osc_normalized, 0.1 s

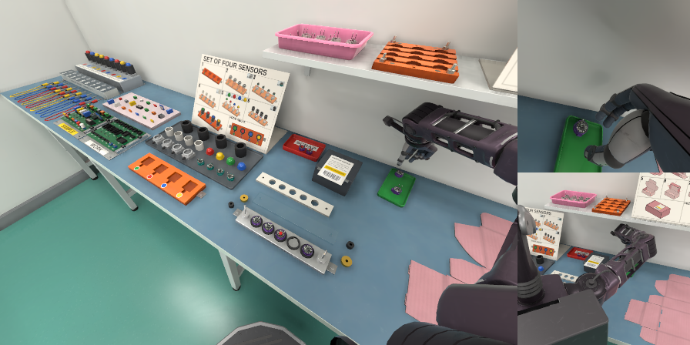R 488 -575 92, 0 1 -100, 24 -97 -1, 32, tips 13 17 105, 20 62 106, 5 62 106, -8 33 55, -18 33 50. Base. Head -12 46. Camera 129 -20 520, 68 -14 -72, -21 -98 0

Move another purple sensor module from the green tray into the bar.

[0.010, -0.035, -0.068, 0.002, 0.011, -0.022, 0.20, 0.000, 0.000, 0.000, 0.000, 0.000, 0.000, 0.000, 0.000, 0.000, 0.000, 0.000, 0.000, 0.000, 0.000, 0.000, 0.000, 0.000, 0.000, 0.000, 0.000]
